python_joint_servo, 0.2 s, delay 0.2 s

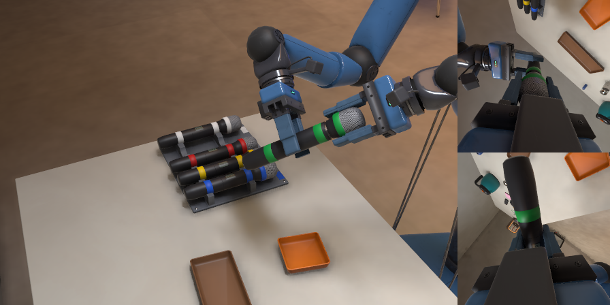R joints -5 32 93 49 -96 76, 631 -3 292, 21 77 -60, -72 -29 -63, 38. L joints -9 14 128 27 -86 -156, 572 37 341, 67 -56 -50, 22 78 -58, 47. Torso joints 705. Base. Camera 1148 652 916, -39 -70 -60, -85 52 -5
right.servo_j([-0.082, 0.550, 1.618, 0.853, -1.680, 1.333])
right.gripper.move(0.038)
left.servo_j([-0.157, 0.240, 2.237, 0.463, -1.503, -2.729])
left.gripper.move(0.047)
torso.move(0.705)
base.move(0.000, 0.000, 0.000)

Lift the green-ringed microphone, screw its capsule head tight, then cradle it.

right.servo_j([-0.082, 0.551, 1.619, 0.855, -1.681, 1.339])
right.gripper.move(0.029)
left.servo_j([-0.156, 0.243, 2.239, 0.468, -1.512, -2.895])
left.gripper.move(0.058)
